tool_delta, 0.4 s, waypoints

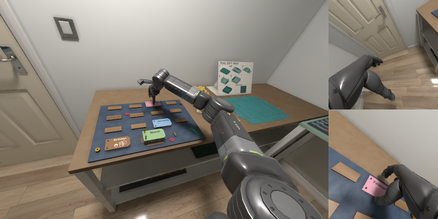R -38 410 631, -1 100 1, -29 -1 96, 69, tips 15 4 125, 24 88 125, 7 88 126, -10 40 66, -21 39 60. L -554 181 -105, 0 100 0, 61 0 -80, 96, tips 15 12 123, 21 -106 124, 4 -106 125, -13 -107 122, -28 -104 102. Base. Head -38 30. Camera 470, 7 61 79, 99 -11 0

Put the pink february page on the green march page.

R499499536t500500500i500500500m500500500r500500500l500500499 L500500500
